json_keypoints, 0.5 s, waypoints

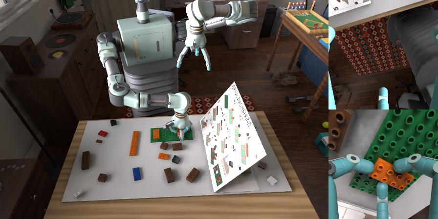R 488 53 23, -1 -1 -100, -98 21 1, 33, tips 0 -24 132, 22 12 132, -22 11 132. L 341 177 353, 0 0 -100, 0 -100 0, 142, tips 0 82 147, 71 -41 147, -71 -41 147. Base. Camera 1195 -185 906, -71 16 -68, 27 96 -5
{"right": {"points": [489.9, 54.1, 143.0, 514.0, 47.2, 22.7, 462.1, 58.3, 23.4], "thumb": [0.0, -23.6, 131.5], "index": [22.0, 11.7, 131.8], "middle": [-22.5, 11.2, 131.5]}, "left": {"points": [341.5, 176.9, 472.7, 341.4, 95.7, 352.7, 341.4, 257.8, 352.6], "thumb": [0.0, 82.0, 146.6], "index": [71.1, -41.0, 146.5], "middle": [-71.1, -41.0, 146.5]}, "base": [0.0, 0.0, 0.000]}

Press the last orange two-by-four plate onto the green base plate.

{"right": {"points": [490.6, 53.5, 141.2, 515.9, 46.3, 20.9, 462.0, 57.9, 21.6], "thumb": [0.0, -25.5, 131.4], "index": [23.0, 12.6, 131.5], "middle": [-23.6, 12.2, 131.2]}, "left": {"points": [341.5, 176.6, 472.6, 341.5, 95.6, 352.6, 341.4, 257.7, 352.6]}}
